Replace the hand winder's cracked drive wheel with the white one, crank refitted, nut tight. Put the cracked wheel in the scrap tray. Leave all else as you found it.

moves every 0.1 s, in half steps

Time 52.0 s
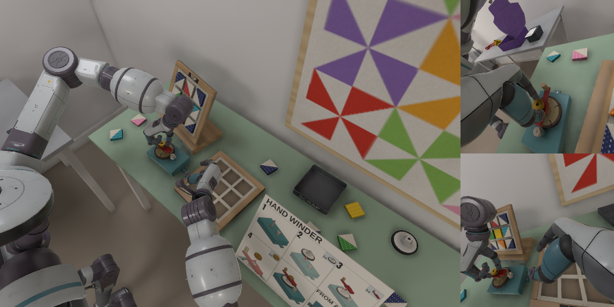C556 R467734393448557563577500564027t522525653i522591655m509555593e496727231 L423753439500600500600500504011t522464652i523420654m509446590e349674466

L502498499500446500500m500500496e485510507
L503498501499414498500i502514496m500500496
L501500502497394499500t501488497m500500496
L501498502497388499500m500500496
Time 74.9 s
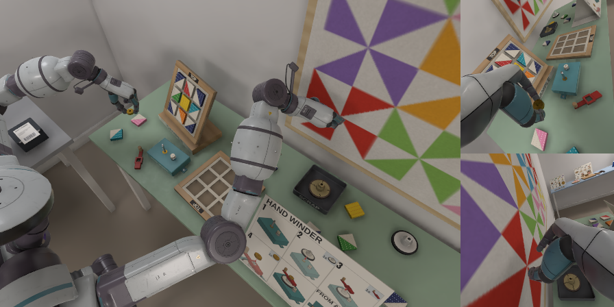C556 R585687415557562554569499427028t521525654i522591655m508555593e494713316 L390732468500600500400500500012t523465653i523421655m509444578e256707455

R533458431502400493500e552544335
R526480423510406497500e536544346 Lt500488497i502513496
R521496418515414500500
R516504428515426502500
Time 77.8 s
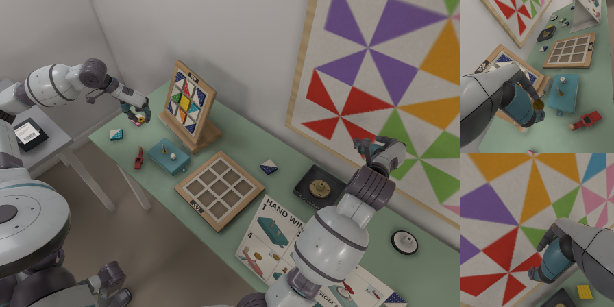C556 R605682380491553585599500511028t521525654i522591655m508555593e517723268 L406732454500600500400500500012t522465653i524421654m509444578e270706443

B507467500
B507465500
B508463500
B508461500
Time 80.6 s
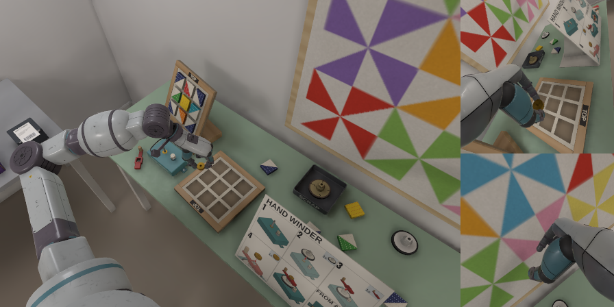C556 R669682323490552585599500511028t521525654i522591655m508555593e582723210 L470732397500600500400500500012t522465653i524421654m509444578e336706385

R500518500497498499500
R503540497494494495500
R506576494491490492500
R507604496490484488500
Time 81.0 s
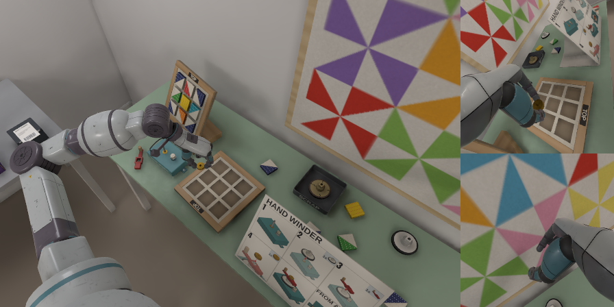C556 R670693322489557581599496517028t521525654i522591655m508555593e581727208 L470732397500600500400500500012t522465653i524421654m509444578e336706385

R506628498488478489500
R505634503489474493500e490548488
R503636503491472497500
R502636506491468499500
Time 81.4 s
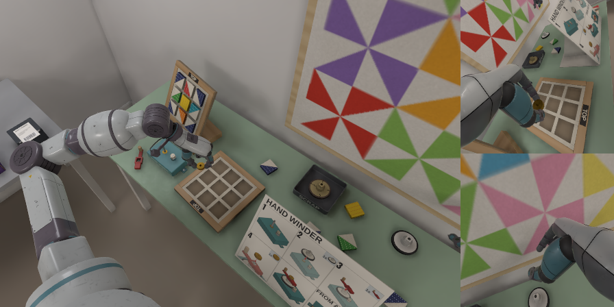C556 R670722322477564573593493535028t521525654i522591655m508555593e579738206 L470732397500600500400500500012t522465653i524421654m509444578e336706385

R501638510492464500500
R500636513495464504500
R498628515496464508500
R498616515496466508500
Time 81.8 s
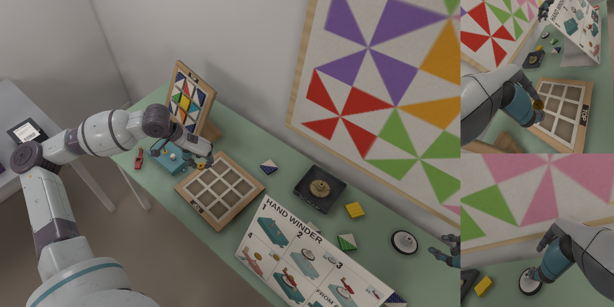C556 R669750324456565562581498559028t521525654i522591655m508555593e577742215 L470732397500600500400500500012t522465653i524421654m509444578e336706385

R498586513497474505500
R496556508497482503500
R499526503
hold
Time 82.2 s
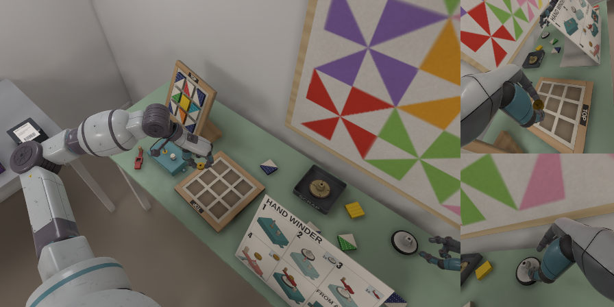C556 R668761326448564556574500568028t521525654i522591655m508555593e577736227 L470732397500600500400500500012t522465653i524421654m509444578e336706385

R501500497500500500500
R500498500
hold
R499500503
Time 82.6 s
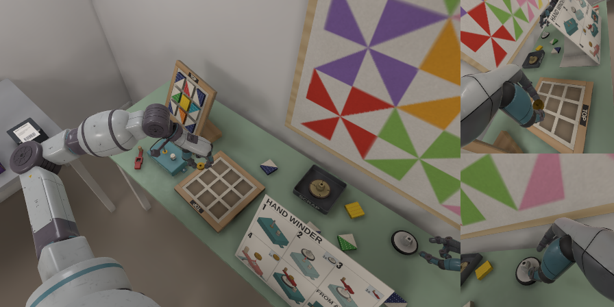C556 R668760326448564556574500568028t521525654i522591655m508555593e577735228 L470732397500600500400500500012t522465653i524421654m509444578e336706385

R492510509
R483522518t500502500i500499500
R470540532t500506500i501495500
R459554542
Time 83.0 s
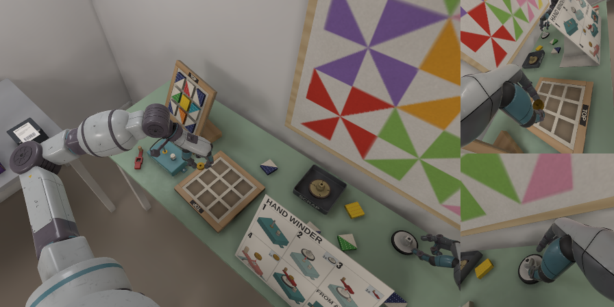C556 R663766331448564556574500568023t521528654i522589655m508555593e575741227 L470732397500600500400500500012t522465653i524421654m509444578e336706385

R462548539500500500500t500505500i501495500
R475530527t500505500i500495500e492528496
R489512512t500504500i500495500
Rt500501500i500499500 Lt502488497
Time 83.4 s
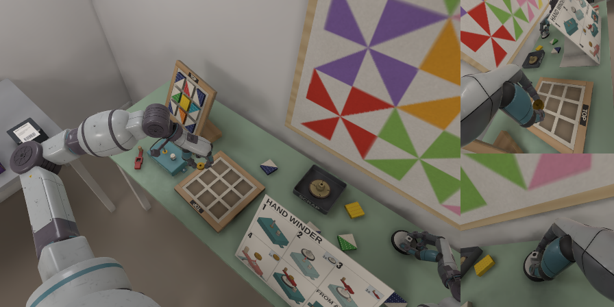C556 R658772335448564556574500568016t522533654i523584655m508555593e573748226 L470732397500600500400500500012t522465653i524421654m509444578e336706385

Rt500506498i501494498m500500498
Rt501512497i502488497m500499496
Rt501516496i502485496
Rm500500496
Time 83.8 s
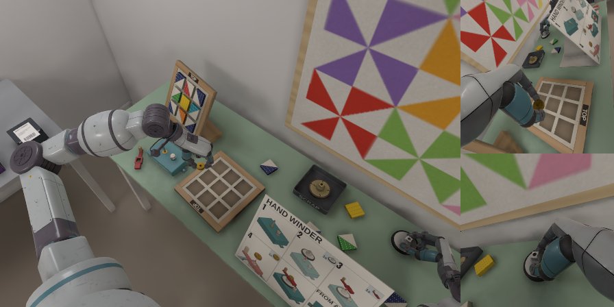C556 R658772335448564556574500568014t522534653i523583654m508554589e573748226 L470732397500600500400500500012t523465653i524421654m509444578e336706385

Rt501516496i502485496m500500496
Rm500500496
Rm500500496
hold
Rt501515496m500500496
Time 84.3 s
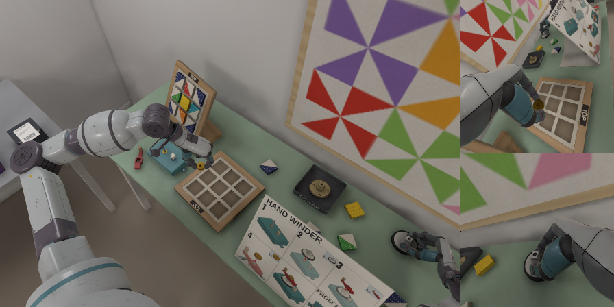C556 R658772335448564556574500568014t522534653i523583654m509554584e573748226 L470732397500600500400500500012t523465653i524421654m509444578e336706385

hold
Rm500500496
R499502498
Rm500501498
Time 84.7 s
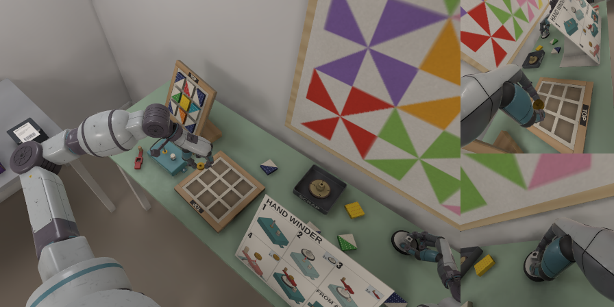C556 R658772335448564556574500568013t522534653i523583654m509554580e573748226 L470732397500600500400500500012t523465653i524421654m509444578e336706385

hold
hold
R500484500
R499464498
R491428490500504500500
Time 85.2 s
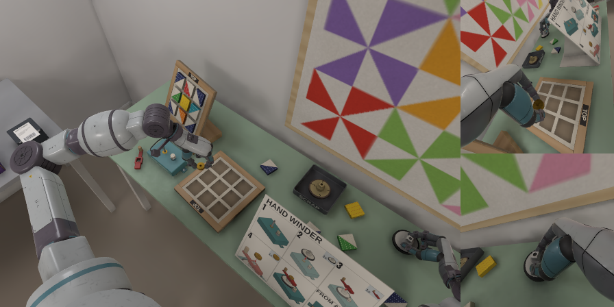C556 R658769335448564556574500568014t521534653i523583654m509555579e574748226 L470732397500600500400500500012t523465653i524421654m509444578e336706385

R481402479500506500500
R468386464500512500500
R456384453502516499500e508514405
R451386448502518499500e507508401
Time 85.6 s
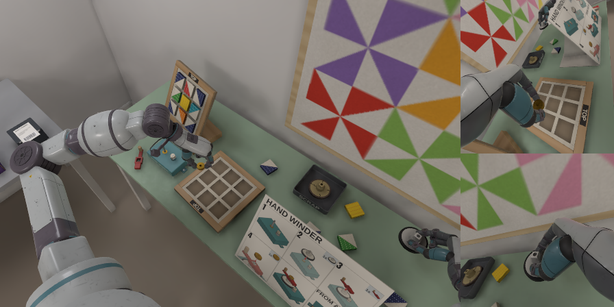C556 R653747329454565560579500561014t521535653i523583654m509555579e575750210 L470732397500600500400500500012t523465653i524421654m509444578e336706385

R450386446503518501500e507496414
R447388449501516502500e507486427
R444388453501512502500e506476439
R435390457501504502500e507472456
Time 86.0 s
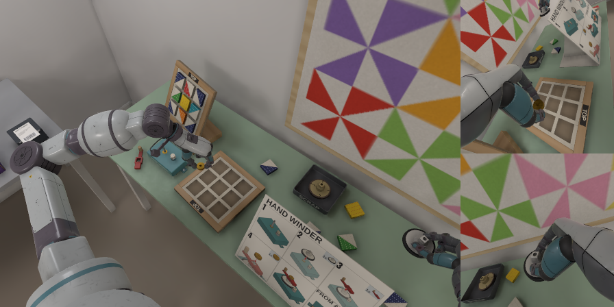C556 R642723319462565566586499551014t521535653i523583654m509555579e577748194 L470732397500600500400500500012t523465653i524421654m509444578e336706385

R425400467501492502500e508470472
R410430492498468501500
R397452511497452499500 Lt500488497
R401442503498468501500
